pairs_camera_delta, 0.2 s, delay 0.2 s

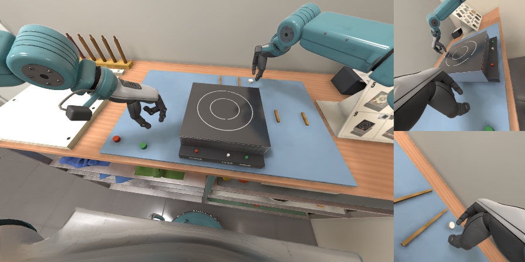R 249 -239 555, 6 58 81, -4 -81 58, 17, tips 15 24 124, 15 69 125, 7 44 75. L -123 -28 379, 5 63 77, -81 48 -34, 13, tips 15 -27 124, 16 -66 125, 6 -43 74. Base. Camera 391, 0 -57 -82

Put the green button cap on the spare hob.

R: position x=+2 y=-17 z=+34 rotation rx=+0.9 ry=+1.4 rz=-2.7 grip=+1 thumb thumb_x=+0 thumb_y=+0 thumb_z=+0 index index_x=+0 index_y=+0 index_z=+0 middle middle_x=+0 middle_y=+0 middle_z=-1 | L: position x=-20 y=+19 z=-2 rotation rx=+3.8 ry=+8.3 rz=+15.6 grip=+4 thumb thumb_x=+0 thumb_y=+3 thumb_z=+1 index index_x=+0 index_y=-2 index_z=+1 middle middle_x=+0 middle_y=+0 middle_z=+1 | base forward=+0 left=+0 turn_left=+0.0
